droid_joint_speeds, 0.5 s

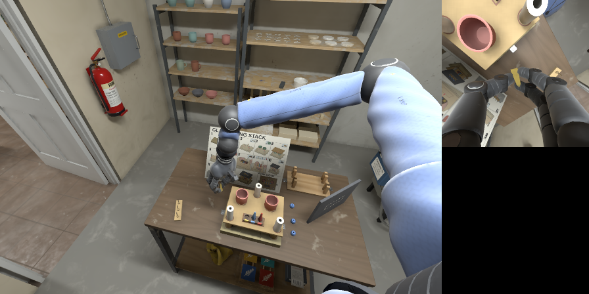R joints 89 41 -110 117 -66 -11 57, 644 -152 181, 5 10 -99, -29 95 8, 1, tips 0 -12 176, 15 14 178, -15 9 177. Torso joints 908. Base. Camera 138 -28 908, 71 -18 -68, -25 -97 0

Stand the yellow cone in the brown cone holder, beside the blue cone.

[0.03, 0.34, -0.07, 0.43, -0.02, -0.10, -0.14, 1.00, 0.000, 0.000, 0.000, 0.000, 0.000, 0.000, 0.000, 0.000, 0.000, -0.006, 0.000, 0.000, 0.000]
